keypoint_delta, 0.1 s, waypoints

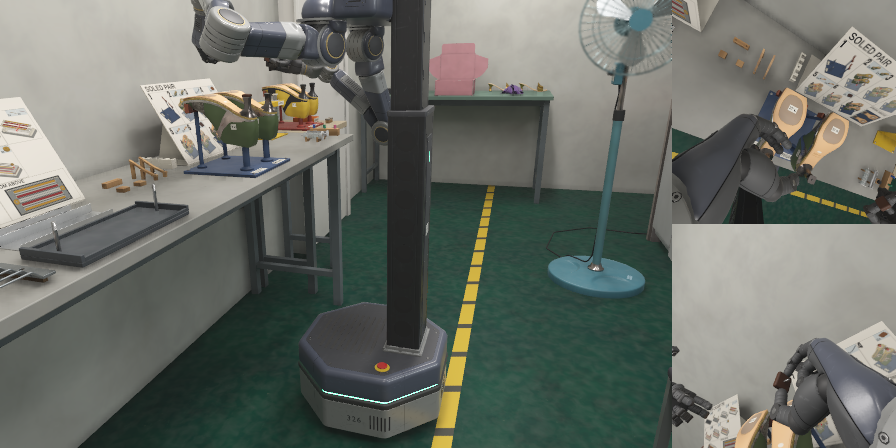R -237 17 1792, -62 8 -78, -73 -41 54, 10, tips 17 29 107, 18 63 108, 6 45 63, -10 43 56, -22 42 51. L -335 -16 1554, 42 50 76, 61 -77 18, 35, tips 15 -22 124, 24 -72 125, 7 -73 125, -10 -40 66, -21 -39 60. Base. Camera 1203, -1 32 95, 100 3 0

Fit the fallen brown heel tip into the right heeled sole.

R489501482497479501511488490t501504498i501494497m500500500r500500500l501499501 L499499515501481504512479511t500500500i500500500m500501500r500500500l500500500 B500501500
